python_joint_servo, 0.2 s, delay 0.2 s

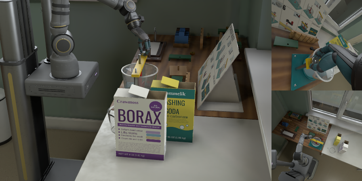R joints -22 -3 -1 123 -43 52 90, 427 52 176, -1 1 -100, 72 -70 -1, 20, tips 14 23 104, 19 55 105, 4 57 105. Torso joints 485. Base. Camera 692 -1731 821, -15 89 -42, 99 16 -1
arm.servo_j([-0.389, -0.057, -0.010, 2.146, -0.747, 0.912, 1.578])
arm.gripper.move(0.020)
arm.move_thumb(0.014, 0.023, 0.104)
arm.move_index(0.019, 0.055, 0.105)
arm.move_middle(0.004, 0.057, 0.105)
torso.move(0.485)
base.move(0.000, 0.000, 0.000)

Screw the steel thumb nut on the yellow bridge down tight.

arm.servo_j([-0.406, 0.321, -0.028, 1.686, -0.500, 1.554, 2.313])
arm.gripper.move(0.006)
arm.move_thumb(0.013, 0.041, 0.098)
arm.move_index(0.017, 0.042, 0.101)
arm.move_middle(0.004, 0.051, 0.103)
